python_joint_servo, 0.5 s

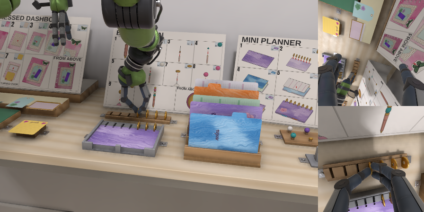R joints -13 27 48 33 -70 83, 611 -63 39, 11 -14 -98, 13 -98 15, 0, tips 0 -7 144, 12 8 146, -12 8 146. L joints -1 19 95 -10 -76 -157, 636 217 247, 0 -9 -100, 93 36 -3, 126, tips 0 75 145, 12 -74 147, -12 -74 147. Torso joints 771. Base. Camera -339 -434 434, 89 28 -35, 31 -95 3
right.servo_j([-0.230, 0.475, 0.830, 0.572, -1.218, 1.455])
right.gripper.move(0.000)
right.move_thumb(0.000, -0.007, 0.144)
right.move_index(0.012, 0.008, 0.146)
right.move_middle(-0.012, 0.008, 0.146)
left.servo_j([-0.019, 0.330, 1.652, -0.180, -1.333, -2.741])
left.gripper.move(0.126)
left.move_thumb(0.000, 0.075, 0.145)
left.move_index(0.012, -0.074, 0.147)
left.move_middle(-0.012, -0.074, 0.147)
torso.move(0.771)
base.move(0.000, 0.000, 0.000)

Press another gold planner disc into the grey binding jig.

right.servo_j([-0.241, 0.237, 1.296, 0.540, -1.406, 1.587])
right.move_thumb(0.000, 0.018, 0.128)
right.move_index(0.012, -0.015, 0.134)
right.move_middle(-0.012, -0.015, 0.134)
left.servo_j([-0.019, 0.329, 1.654, -0.180, -1.334, -2.741])
